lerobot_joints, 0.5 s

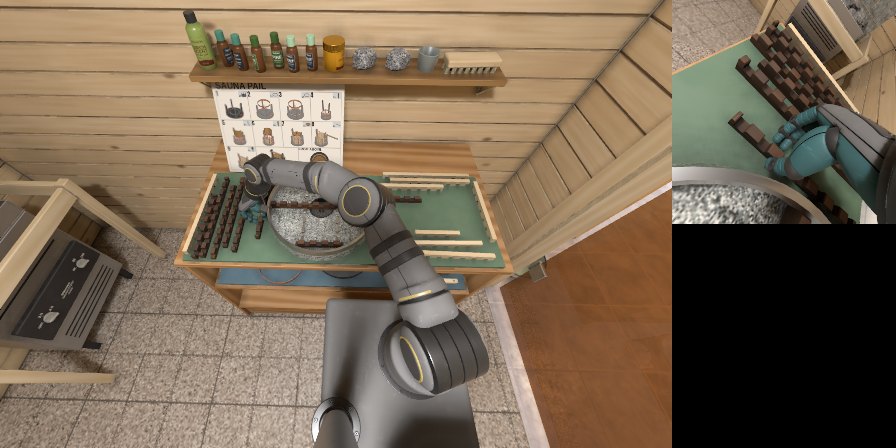R joints -20 75 51 55 -41 51 -33, 444 419 35, 0 -26 -97, 1 97 -26, 19, tips 12 24 105, 20 56 106, 6 55 106. Torso joints 521. Base. Head 2 58. Camera 8 162 719, 52 2 -85, 3 -100 0
{"j1.pos": -19.7, "j2.pos": 74.8, "j3.pos": 51.3, "j4.pos": 54.8, "j5.pos": -40.7, "j6.pos": 50.9, "j7.pos": -33.3, "grip.pos": 24, "thumb_x.pos": 12.4, "thumb_y.pos": 23.6, "thumb_z.pos": 104.8, "index_x.pos": 20.2, "index_y.pos": 55.6, "index_z.pos": 105.6, "middle_x.pos": 5.8, "middle_y.pos": 55.0, "middle_z.pos": 105.7, "t1.pos": 521.3, "forward.pos": 0.0, "left.pos": 0.0, "turn_left.pos": 0.0, "pan.pos": 1.8, "tilt.pos": 58.3}

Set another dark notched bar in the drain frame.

{"j1.pos": -19.7, "j2.pos": 74.8, "j3.pos": 51.3, "j4.pos": 54.7, "j5.pos": -40.6, "j6.pos": 50.9, "j7.pos": -33.3, "grip.pos": 0, "thumb_x.pos": 12.4, "thumb_y.pos": 27.8, "thumb_z.pos": 104.0, "index_x.pos": 20.3, "index_y.pos": 44.7, "index_z.pos": 104.8, "middle_x.pos": 5.8, "middle_y.pos": 49.3, "middle_z.pos": 105.0, "t1.pos": 521.3, "forward.pos": 0.1, "left.pos": -0.1, "turn_left.pos": 0.0, "pan.pos": 1.8, "tilt.pos": 58.3}
